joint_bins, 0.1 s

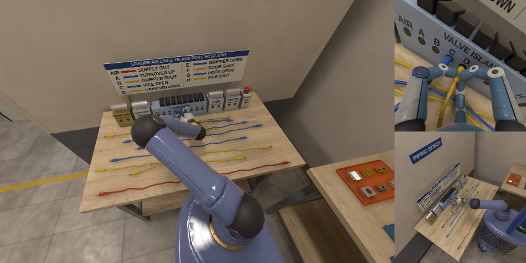R joints -48 62 -48 121 -10 -63 140, 662 95 63, 91 22 -35, 20 -98 -7, 7, tips 0 -13 133, 6 4 129, -12 8 133. Torso joints 543. Base. Head -12 52. Camera 13 135 711, 60 -13 -79, -21 -98 0

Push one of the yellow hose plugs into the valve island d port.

128 128 128 127 128 128 128 1 128 130 126 126 126 126 130 127 125 128 128 128 128 128 128
